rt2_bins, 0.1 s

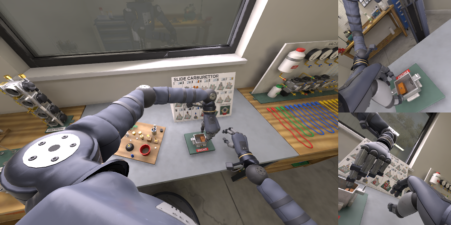R 562 -49 71, 52 49 -70, 64 32 70, 23, tips 15 28 125, 24 66 125, 6 65 125, -10 40 66, -21 40 59. L 497 50 77, -1 0 -100, 75 66 -1, 28, tips 15 -17 125, 15 -76 126, 6 -43 74, -10 -40 66, -21 -39 60. Base. Head 32 48. Camera 117 42 632, 56 36 -74, 54 -84 0

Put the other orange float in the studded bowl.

0 128 128 128 128 128 128 194 128 128 128 128 128 128 128 128 128 128 128 128 128 128 128 125 132 136 128 128 130 182 128 128 128 128 128 128 128 128 128 128 128 128 128 128 128 128 128 128 128 128
